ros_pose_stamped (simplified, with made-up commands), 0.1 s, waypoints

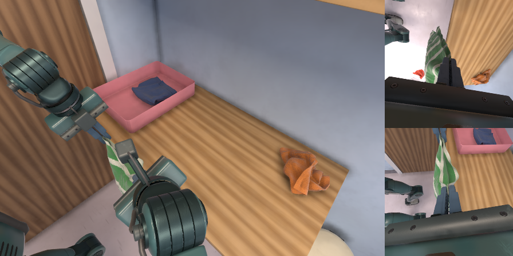R 378 -118 1100, 19 73 -65, 96 0 28, 4. L 385 51 1083, 27 -10 -96, 96 0 28, 3. Base. Camera 291 -340 1475, 51 47 -72, 70 -72 2
right_pose: {position: {x: 0.3780, y: -0.1178, z: 1.0999}, orientation: {x: -0.601, y: -0.682, z: -0.370, w: 0.189}}
right_gripper: {position: 0.0041}
left_pose: {position: {x: 0.3853, y: 0.0507, z: 1.0830}, orientation: {x: 0.704, y: 0.695, z: 0.063, w: 0.134}}
left_gripper: {position: 0.0026}
base: {forward: 0.0000, left: 0.0000, turn_left: 0.000}

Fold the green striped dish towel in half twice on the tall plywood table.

right_pose: {position: {x: 0.3794, y: -0.1171, z: 1.0994}, orientation: {x: -0.603, y: -0.683, z: -0.368, w: 0.186}}
right_gripper: {position: 0.0054}
left_pose: {position: {x: 0.3869, y: 0.0510, z: 1.0817}, orientation: {x: 0.704, y: 0.695, z: 0.062, w: 0.133}}
left_gripper: {position: 0.0000}
base: {forward: -0.0130, left: 0.0000, turn_left: 0.000}
